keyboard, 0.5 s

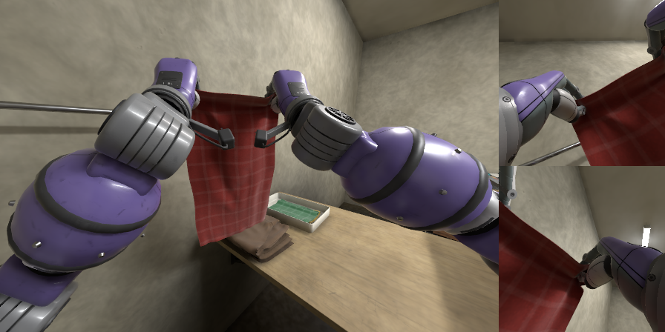R 55 -72 434, -16 12 98, -2 -99 12, 0, tips 13 47 121, 24 49 124, 4 55 126, -12 47 122. L -123 -72 384, -16 12 98, 2 99 -12, 0, tips 14 -49 120, 22 -55 125, 4 -54 126, -13 -49 122. Base. Head 0 12. Camera 467, 0 20 98, 100 0 0

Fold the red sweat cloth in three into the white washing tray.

R> a21 r9 w13 k2 e5 L> a27 r9 w46 k2 e5 ring 0 1 0
